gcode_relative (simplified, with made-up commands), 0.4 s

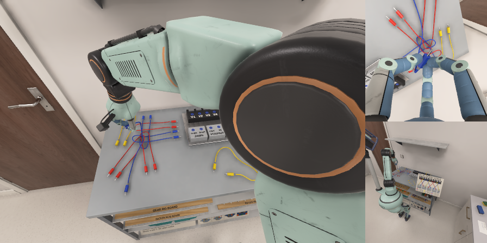R 437 354 1111, 19 14 -97, 82 52 24, 6, tips 0 -15 146, 6 7 143, -6 7 143. Base. Camera 52 202 1523, 67 -7 -74, -10 -99 0

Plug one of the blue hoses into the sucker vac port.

G91 G1 X41.3 Y-0.7 Z80.3 A12.1 B-3.5 C-19.3 S0.0
